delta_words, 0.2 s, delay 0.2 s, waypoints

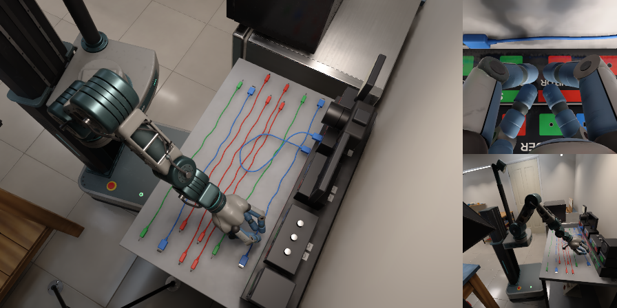R 84 971 157, 65 68 -34, 75 -52 40, 16, tips 0 -16 158, 19 0 157, 0 18 157, -18 0 157. Base. Camera 1035, 2 93 38, 100 -2 0

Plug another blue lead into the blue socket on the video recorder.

R right 14 down 19 near 8 close 16t500510496i487500495m500486495r514500495 B500500500
